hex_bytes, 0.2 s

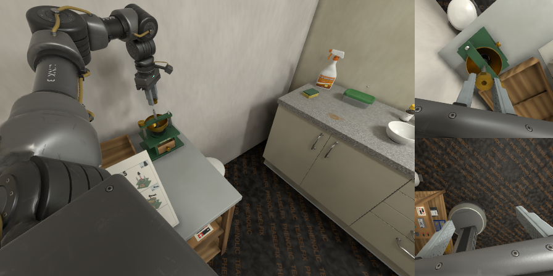R 584 354 18, 0 100 0, 74 0 -67, 110. L -224 428 670, 0 100 0, -24 0 -97, 29. Base. Head 42 44. Camera 1519, 0 70 72, 100 0 0

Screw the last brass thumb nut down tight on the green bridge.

8008008008008008000007F07FE807800800800FFF800800745800800
